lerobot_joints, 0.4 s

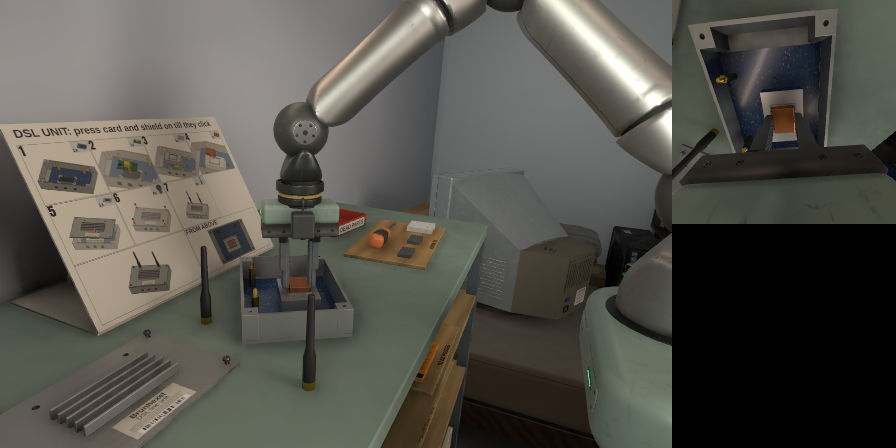R joints 20 41 40 105 -36 47 91, 541 86 48, 0 0 -100, -80 -60 0, 29. Torso joints 477. Base. Camera 228 651 322, 39 -88 -28, -91 -42 4
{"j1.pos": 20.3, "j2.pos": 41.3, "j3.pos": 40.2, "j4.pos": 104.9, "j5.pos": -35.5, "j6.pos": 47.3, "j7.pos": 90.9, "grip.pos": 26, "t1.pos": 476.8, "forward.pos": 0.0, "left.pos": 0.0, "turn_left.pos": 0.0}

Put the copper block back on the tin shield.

{"j1.pos": 20.3, "j2.pos": 41.3, "j3.pos": 40.2, "j4.pos": 105.0, "j5.pos": -35.5, "j6.pos": 47.1, "j7.pos": 90.9, "grip.pos": 42, "t1.pos": 476.7, "forward.pos": 0.0, "left.pos": 0.0, "turn_left.pos": 0.0}
